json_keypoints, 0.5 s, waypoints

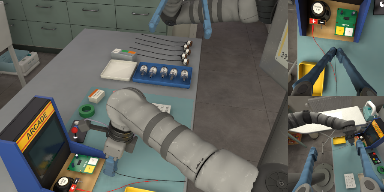R 415 -84 1221, 35 70 -62, 90 -42 3, 124. L 627 20 863, 22 -11 -97, -45 -89 0, 3. Camera 636 510 1478, -17 -79 -59, -98 21 0
{"right": {"points": [372.9, -168.4, 1295.0, 349.8, -53.3, 1218.9, 480.1, -114.4, 1223.1]}, "left": {"points": [601.4, 33.2, 979.2, 622.0, 10.2, 862.6, 632.4, 30.6, 862.7]}}

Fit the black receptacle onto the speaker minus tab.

{"right": {"points": [372.9, -168.2, 1295.1, 349.8, -53.2, 1218.8, 480.1, -114.4, 1223.0]}, "left": {"points": [636.3, 73.2, 963.0, 684.4, 39.6, 857.8, 692.7, 57.8, 857.7]}}
